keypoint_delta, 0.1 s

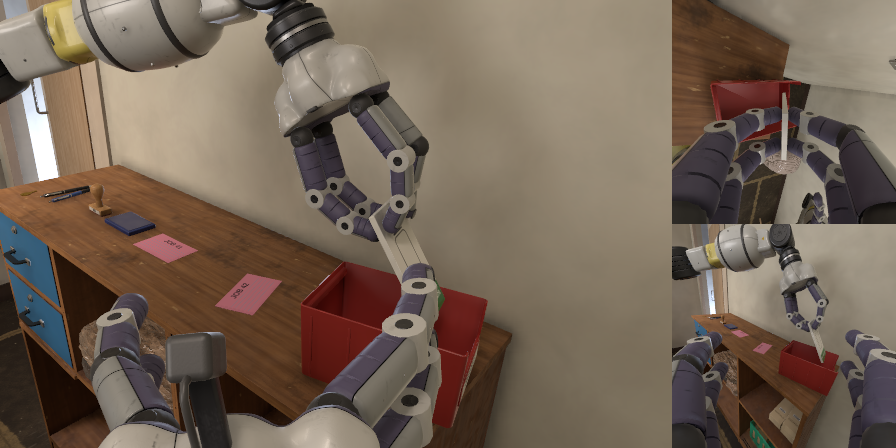R -35 246 334, 0 7 100, 99 -16 1, 202, tips 29 -117 235, 29 116 235, -29 116 235, -29 -116 235. L 83 261 622, 49 84 -24, 76 -55 -36, 5, tips 29 16 233, 29 -14 233, -29 -15 233, -29 15 233. Camera 1472, 2 41 91, 100 -5 0

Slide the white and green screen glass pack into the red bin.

R501500500499500499499501500r500500500 L522540489490508507496502504t500494498i500506498m500508497r500492497
